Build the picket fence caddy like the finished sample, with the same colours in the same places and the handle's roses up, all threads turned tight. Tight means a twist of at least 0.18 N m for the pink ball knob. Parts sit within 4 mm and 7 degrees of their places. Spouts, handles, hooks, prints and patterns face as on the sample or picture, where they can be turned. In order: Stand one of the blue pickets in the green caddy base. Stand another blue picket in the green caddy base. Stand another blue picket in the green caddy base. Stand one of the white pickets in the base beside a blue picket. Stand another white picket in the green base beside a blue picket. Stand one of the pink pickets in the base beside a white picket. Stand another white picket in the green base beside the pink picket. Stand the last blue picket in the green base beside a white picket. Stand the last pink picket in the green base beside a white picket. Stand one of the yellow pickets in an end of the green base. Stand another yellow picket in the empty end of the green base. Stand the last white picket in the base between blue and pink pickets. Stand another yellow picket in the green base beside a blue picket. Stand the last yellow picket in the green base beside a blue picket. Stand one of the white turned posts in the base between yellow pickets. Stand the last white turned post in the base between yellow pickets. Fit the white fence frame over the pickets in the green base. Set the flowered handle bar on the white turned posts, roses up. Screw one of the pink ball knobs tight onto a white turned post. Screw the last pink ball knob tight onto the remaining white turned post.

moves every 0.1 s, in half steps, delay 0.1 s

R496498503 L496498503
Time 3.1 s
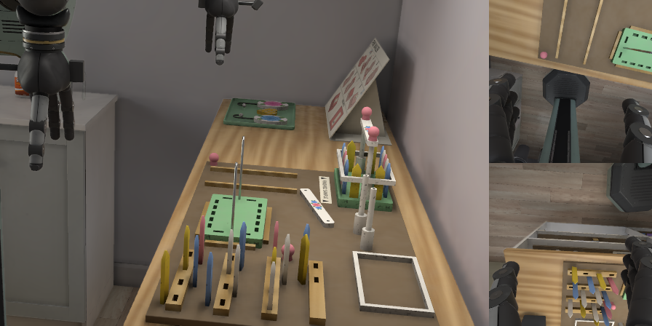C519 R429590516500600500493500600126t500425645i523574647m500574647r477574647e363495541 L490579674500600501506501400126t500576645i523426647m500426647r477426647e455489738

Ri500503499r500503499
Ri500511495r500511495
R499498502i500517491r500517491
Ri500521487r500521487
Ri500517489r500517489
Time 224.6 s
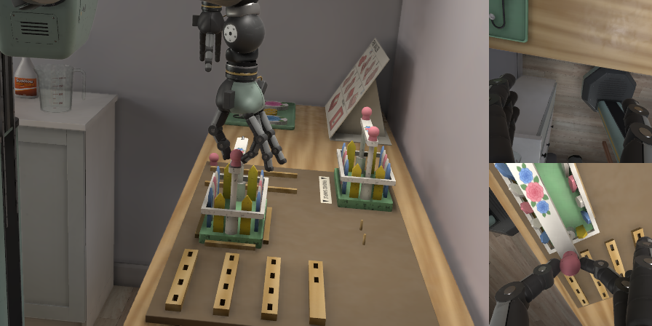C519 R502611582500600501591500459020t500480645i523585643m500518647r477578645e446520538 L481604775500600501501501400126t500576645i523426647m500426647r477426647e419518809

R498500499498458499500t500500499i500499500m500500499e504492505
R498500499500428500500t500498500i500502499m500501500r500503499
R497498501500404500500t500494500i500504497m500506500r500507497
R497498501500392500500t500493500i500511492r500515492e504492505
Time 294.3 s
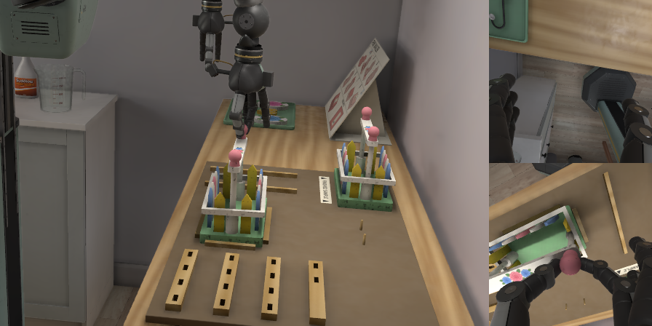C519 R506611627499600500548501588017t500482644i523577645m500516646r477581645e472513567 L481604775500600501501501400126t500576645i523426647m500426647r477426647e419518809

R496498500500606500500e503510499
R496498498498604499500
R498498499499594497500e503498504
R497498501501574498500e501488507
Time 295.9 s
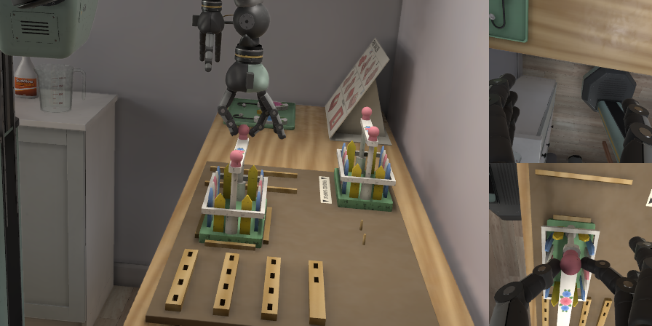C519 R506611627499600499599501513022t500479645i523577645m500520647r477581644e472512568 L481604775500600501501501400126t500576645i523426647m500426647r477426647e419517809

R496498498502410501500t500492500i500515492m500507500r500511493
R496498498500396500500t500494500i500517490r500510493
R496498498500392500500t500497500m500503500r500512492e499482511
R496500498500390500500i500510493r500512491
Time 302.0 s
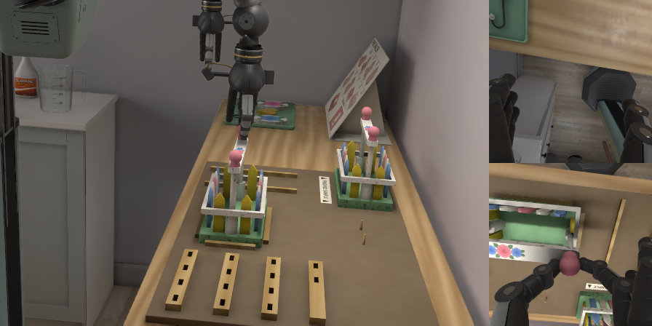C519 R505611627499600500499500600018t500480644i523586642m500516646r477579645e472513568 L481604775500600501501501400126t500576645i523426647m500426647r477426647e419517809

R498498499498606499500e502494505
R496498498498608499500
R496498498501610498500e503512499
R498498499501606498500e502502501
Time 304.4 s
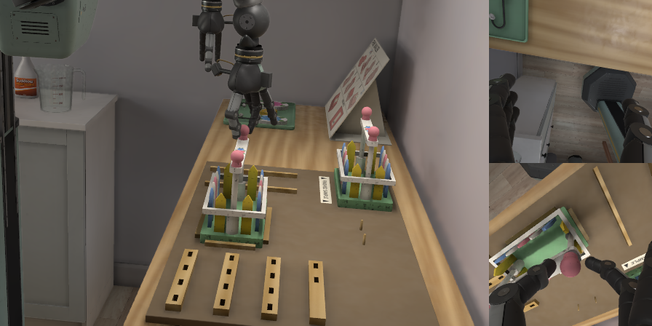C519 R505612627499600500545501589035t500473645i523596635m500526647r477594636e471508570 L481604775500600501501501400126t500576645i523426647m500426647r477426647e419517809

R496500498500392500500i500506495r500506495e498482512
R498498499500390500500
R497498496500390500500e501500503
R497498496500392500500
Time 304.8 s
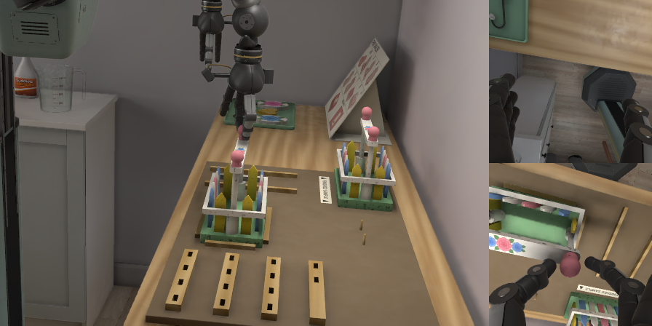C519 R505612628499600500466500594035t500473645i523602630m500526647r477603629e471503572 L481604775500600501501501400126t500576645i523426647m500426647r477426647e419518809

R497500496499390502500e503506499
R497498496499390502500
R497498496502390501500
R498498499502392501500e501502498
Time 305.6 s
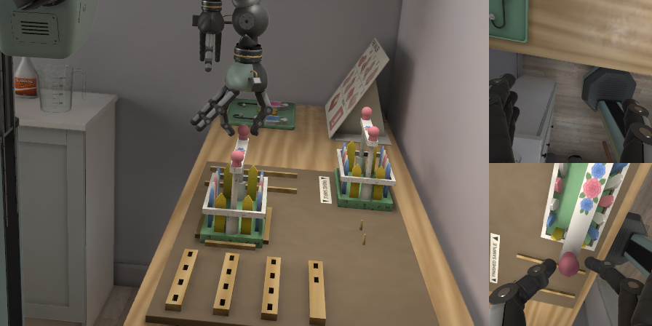C519 R505612627499600500408499461035t500473645i523603629m500526647r477603629e471504572 L481604775500600501501501400126t500576645i523426647m500426647r477426647e419518809

R497498496500392500500
R498498499500390500500e503504499
R498500499500390500500
R499500497500392500500
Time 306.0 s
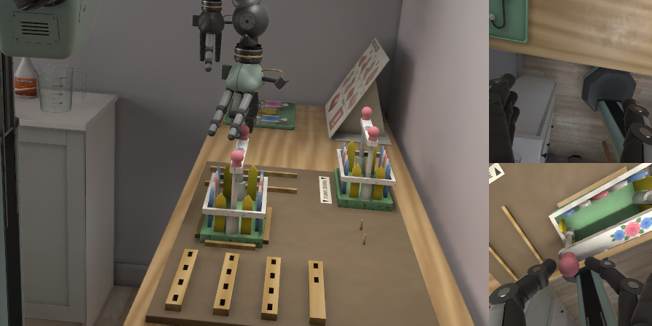C519 R505611627499600500466499406035t500473645i523603629m500526647r477603629e471504572 L481604776500600501501501400126t500576645i523426647m500426647r477426647e419518809

R499498497500392500500e502504501
R498498499499392502500
R496500498501390503500
R498498499502402501500
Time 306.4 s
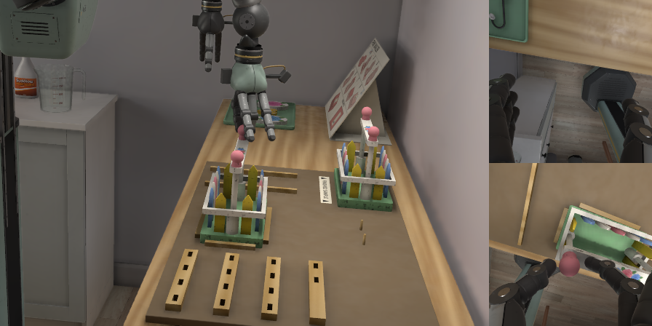C519 R506612627499600499544500410035t500473645i523603629m500526647r477603629e471504572 L481604775500600501501501400126t500576645i523426647m500426647r477426647e419518809

R498498499500418500500
R497498496500448500500
hold
R499498497500496500500
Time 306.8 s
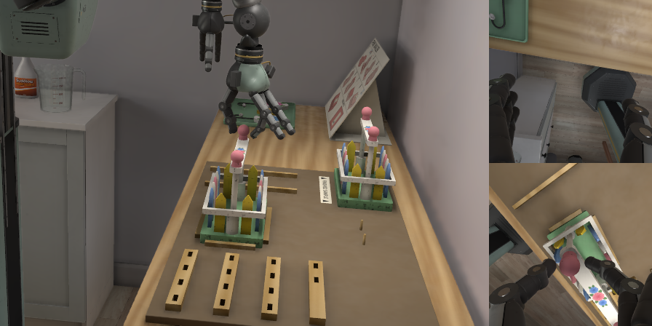C519 R506611627499600499587501450035t500473645i523603629m500526647r477603629e470501574 L481604776500600501501501400126t500576645i523426647m500426647r477426647e419518809

R498500499
Rt500501500m500499500
R496500498501502498500t500505500m500495500
R496498498501504498500t500506500m500494500
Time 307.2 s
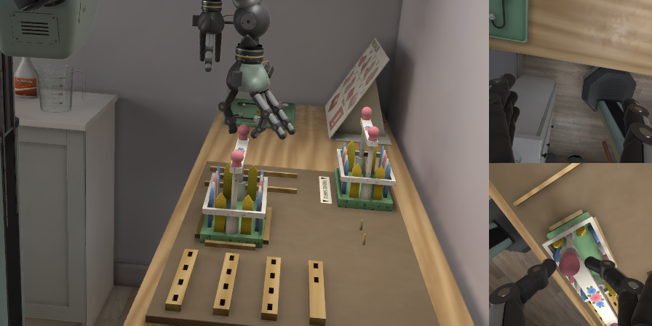C519 R506612627499600499588501452035t500473645i523603629m500525647r477603629e470501574 L481604775500600501501501400126t500576645i523426647m500426647r477426647e419518809

R497498496500506500500t500506500m500494500
R499498497500506500500t500506500m500494500
R498500499500504500500t500503500m500494500
R498500499500504500500t500500499m500494500
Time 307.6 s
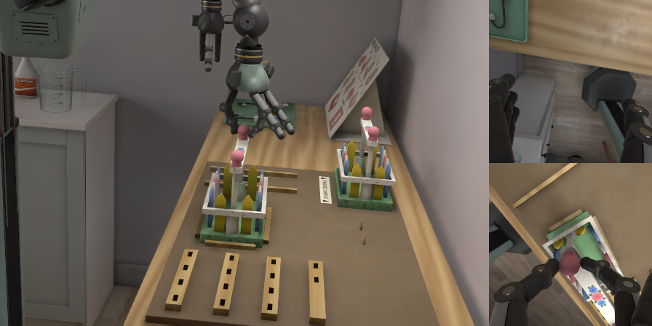C519 R506611627499600500586500449023t500478645i523603629m500519647r477603629e470501573 L481604775500600501501501400126t500576645i523426647m500426647r477426647e419518809

R498498499500506500500t500508497i500499501m500489496r500499501
R496498498500510500500t500517493i500496503m500477489r500496503
R496500498500520500500t500525489i500493506m500466480r500493506
R496498498500536500500t500525489i500494505m500466480r500494505
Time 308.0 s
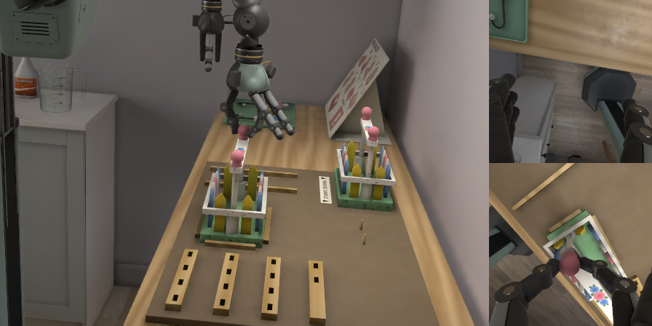C519 R506612627499600499583500445019t500480645i523601630m500517647r477601630e470502573 L481604775500600501501501400126t500576645i523426647m500426647r477426647e419518809

R497498496501562498500i500494505m500466480r500494505
R497498496501590498500i500494505r500494505
R497498496500606500500i500493505r500493505e504516493
R497498496500608500500
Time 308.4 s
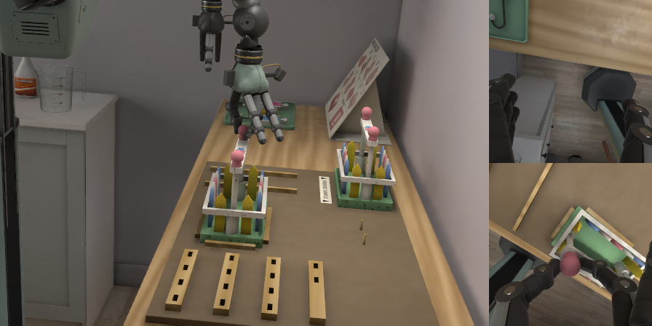C519 R506612627499600500552500414018t500481644i523594636m500516647r477594636e471505571 L481604776500600501501501400126t500576645i523426647m500426647r477426647e419518809

R496498498499606497500
R496498498499608497500i500497502r500497502
R495498497500610500500e505518496
R495498497500608500500
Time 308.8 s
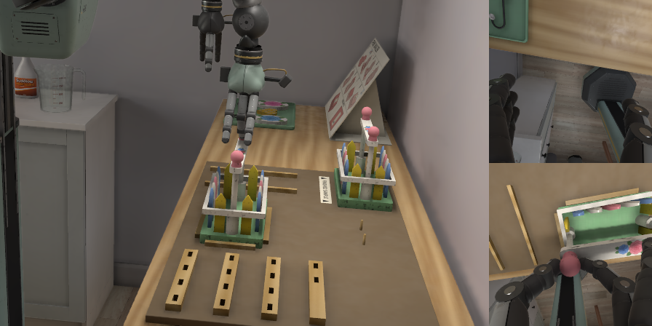C519 R506612627500600500474500403018t500481644i523589640m500516647r477589640e471509569 L481604776500600501501501400126t500576645i523426647m500426647r477426647e419518809

R496498498500608500500
R496498498500608500500e504516497
R496498498500606500500
R496498498498608499500e503500504
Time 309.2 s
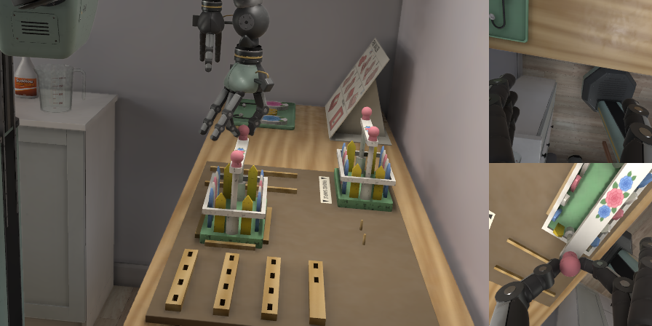C519 R505612627499600500412499452018t500481644i523587641m500516646r477587641e472512568 L481604776500600501501501400126t500576645i523426647m500426647r477426647e419518809

R496498498498608499500e502492505
R496498498498608499500
R496498498501608498500e501506498
R497498496501608498500e500494504
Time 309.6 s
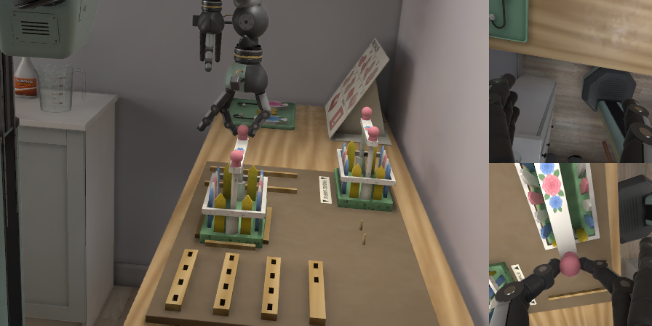C519 R505612627499600499405499530018t500481644i523587641m500516646r477587641e472513568 L481604776500600501501501400126t500576645i523426647m500426647r477426647e419518809

R496498498500610500500
R496498498500608500500e504508502
R498498499500608500500e503498504
R498498499500606500500e502494505
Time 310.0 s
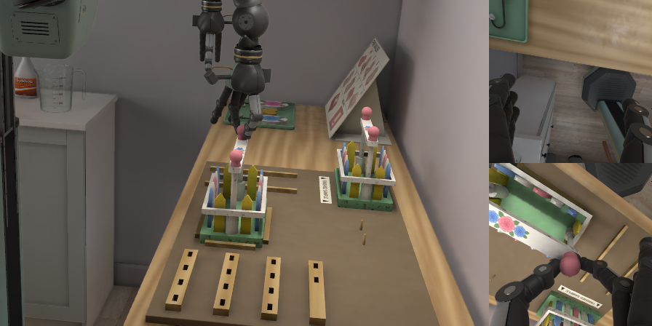C519 R505612627499600500456500590018t500481644i523587641m500516646r477587641e472513568 L481604776500600501501501400126t500576645i523426647m500426647r477426647e419518809

R496498498500606500500
R496498498501606498500e502508501
R498498499499594497500e501490507
R498498499500572500500
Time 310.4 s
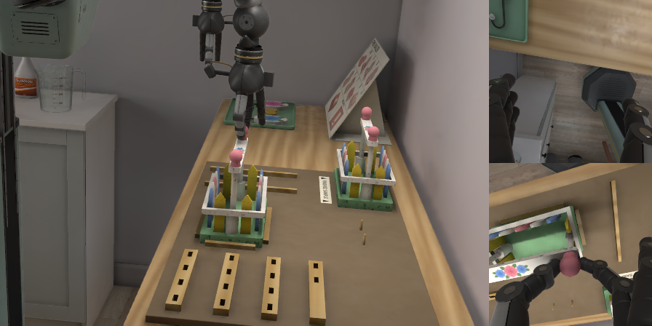C519 R505612627499600500534500594018t500481644i523587641m500516646r477587641e472513567 L481604775500600501501501400126t500576645i523426647m500426647r477426647e419518809

R498498499500560500500
R496498498500558500500e504508502
R496498498500558500500
R496498498501556498500
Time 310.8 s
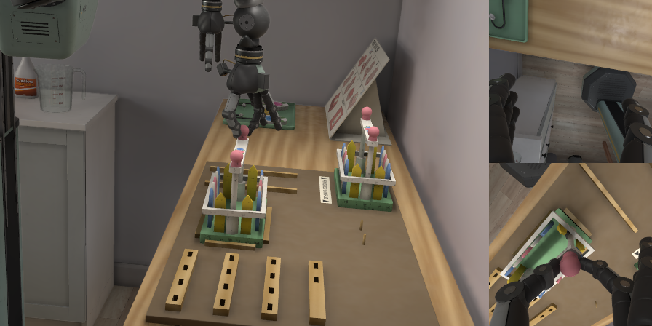C519 R506612627499600500575501566018t500481644i523587641m500516646r477587641e472513568 L481604775500600501501501400126t500576645i523426647m500426647r477426647e419518809

R498498499501556498500e501500503
R498498499500556500500e501486510
R498498499500558500500
R496498498500556500500e501498503
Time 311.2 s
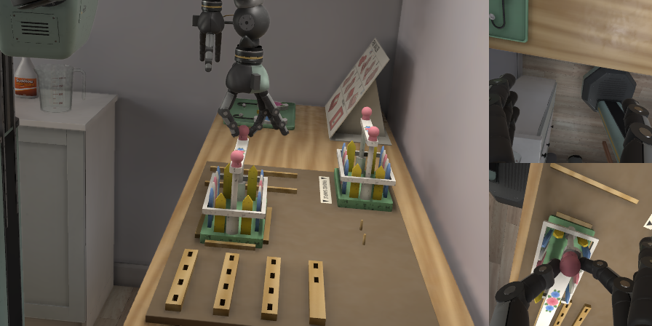C519 R506612627499600500595501530018t500481644i523587641m500516646r477587641e472513568 L481604775500600501501501400126t500576645i523426647m500426647r477426647e419518809

R496498498500540500500
hold
hold
hold
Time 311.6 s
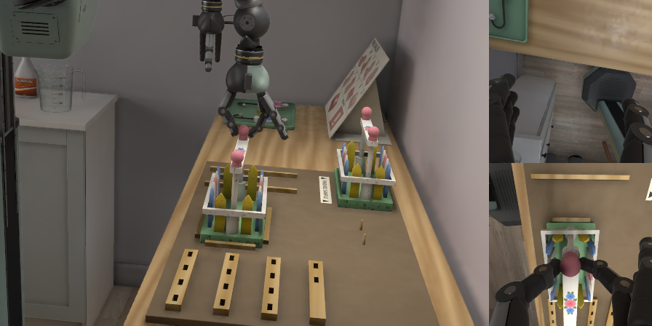C519 R506612627499600500600501501018t500481644i523587641m500516646r477587641e472513568 L481604775500600501501501400126t500576645i523426647m500426647r477426647e419518809

R496496498500498500500t500514495m500477490
R496496498500496500500t500502499m500496499
R496498498501494498500t500499500m500501500
R496498498501492498500
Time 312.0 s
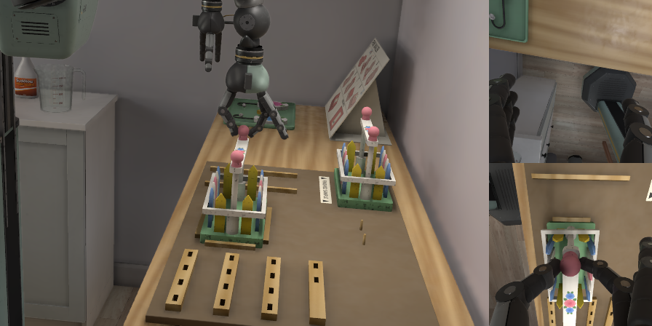C519 R506612627499600500600501503019t500481645i523587641m500517647r477587641e472513568 L481604775500600501501501400126t500576645i523426647m500426647r477426647e419518809

R498498499500478500500t500499500
R498498499500458500500t500499500m500499500
R498498499500430500500t500496500m500502500
R498500499500408500500t500492500i500507495m500507499r500507495
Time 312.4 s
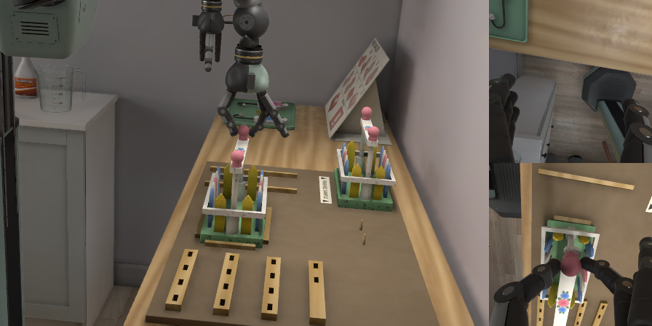C519 R506612627499600500598501520023t500479645i523587641m500519647r477587641e472512568 L481604775500600501501501400126t500576645i523426647m500426647r477426647e419518809

R496500498500398500500t500492500i500508494m500508499r500508494e500482512
R496498498500394500500t500496500i500508494m500505499r500508494
R498498499500394500500t500499500i500509493r500509493
R496500498499396502500t500501500i500508493r500508493e499482513
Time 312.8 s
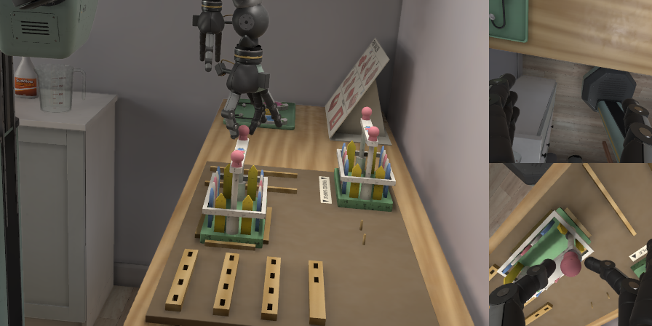C519 R506612627500600500559500580036t500472645i523594636m500526646r477594636e471509569 L481604775500600501501501400126t500576645i523426647m500426647r477426647e419517809

R496498498499394502500i500506495m500499500r500506495
R497498496500394500500
R496498498502394501500i500502498r500502498
R497498496502396501500e501498503
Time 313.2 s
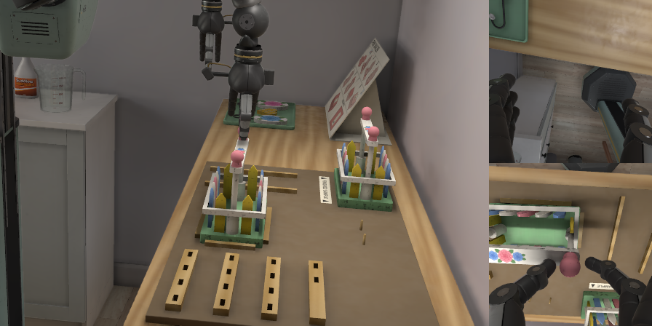C519 R505612627499600499485500599035t500473645i523602630m500526646r477602630e471505571 L481604776500600501501501400126t500576645i523426647m500426647r477426647e419518809

R498498499500396500500
R497500496500394500500
R497500496500394500500e503506499
R499498497500396500500
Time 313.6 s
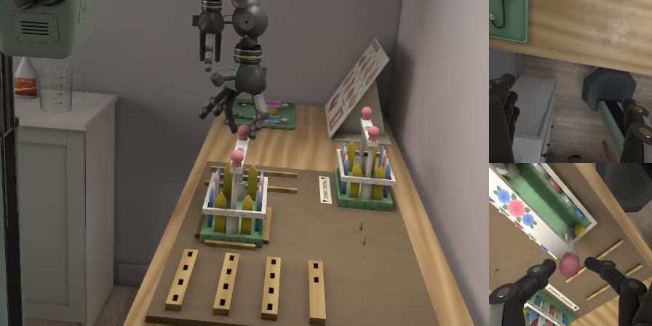C519 R505612627499600500419499559035t500473645i523602629m500525646r477602629e471503572 L481604775500600501501501400126t500576645i523426647m500426647r477426647e419517809

R497498496500396500500
R496498498500396500500e502506501
R498498499500394500500
R499500497500396500500e504506502
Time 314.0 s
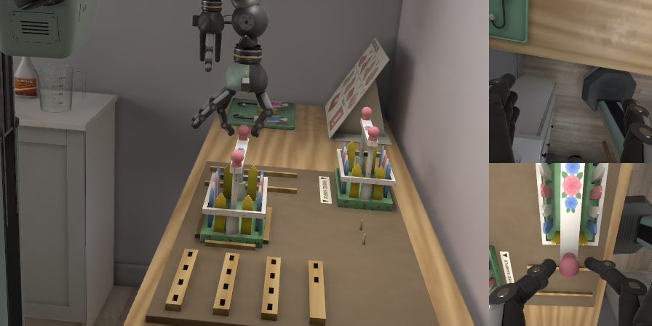C519 R505612627499600500401499485035t500473645i523602629m500525646r477602629e471504571 L481604776500600501501501400126t500576645i523426647m500426647r477426647e419518809

R499498497500396500500e503506499
R497500496499396502500
R497500496499394502500e503500504
R498498499502394501500
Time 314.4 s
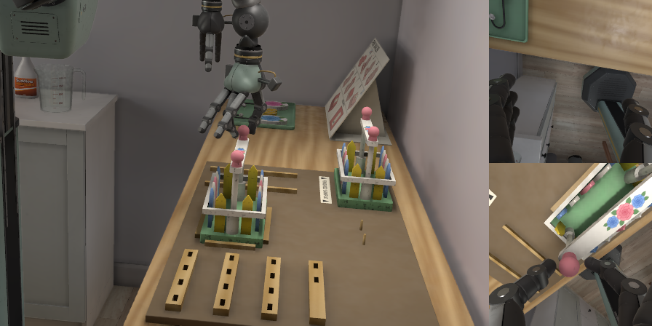C519 R505612627499600499440499420035t500473645i523602629m500525646r477602629e471504572 L481604775500600501501501400126t500576645i523426647m500426647r477426647e419518809

R498498499502396501500
R499498497500394500500e502504501
R498498499500394500500
R499500497500398500500
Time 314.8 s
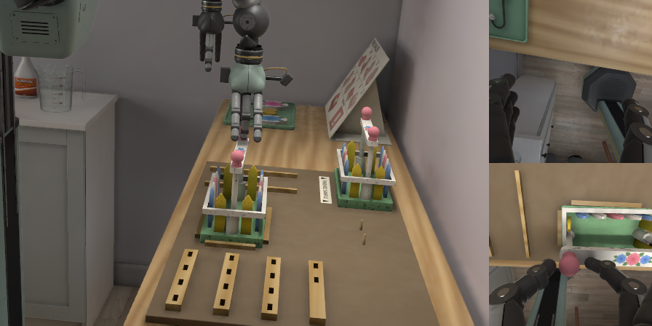C519 R505612627499600500515500401035t500473645i523602629m500525646r477602629e471504572 L481604776500600501501501400126t500576645i523426647m500426647r477426647e419518809

R499498497500410500500
R498498499500428500500
R496500498500458500500
hold
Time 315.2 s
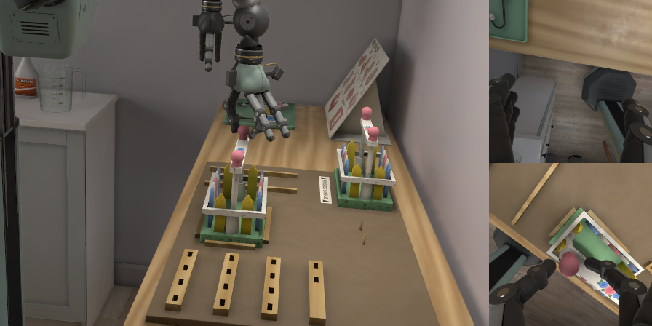C519 R506612627499600499572500431035t500473645i523602629m500525646r477602629e470502573 L481604775500600501501501400126t500576645i523426647m500426647r477426647e419518809

hold
hold
R498498499500502500500t500503500m500498500
R498498499500504500500t500505500m500496500
